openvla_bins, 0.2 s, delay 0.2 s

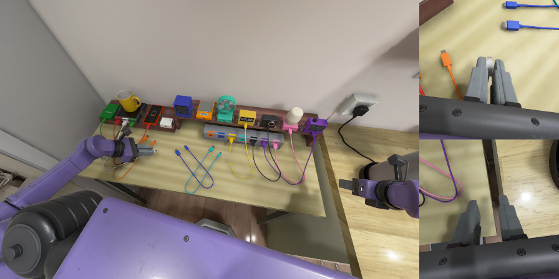R 470 153 534, 7 12 99, 99 13 -8, 28. L -269 51 712, 64 11 76, 45 75 -48, 11. Base. Head 16 57. Camera 679, 0 -54 -84

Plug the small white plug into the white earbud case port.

128 128 128 128 128 128 76 133 119 130 128 114 106 15 128 128 128 128 128
